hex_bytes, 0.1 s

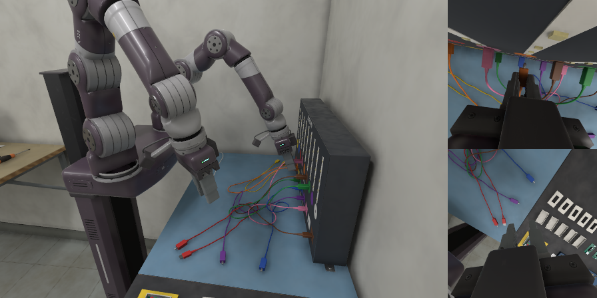R -43 300 458, 21 97 13, 55 0 -84, 26. L 233 415 796, 36 93 -6, -16 0 -99, 15. Base. Camera 562, -1 40 92, 100 3 0

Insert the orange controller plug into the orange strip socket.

800800800800800800BA280D7F880B7F77F180CFFF800800800
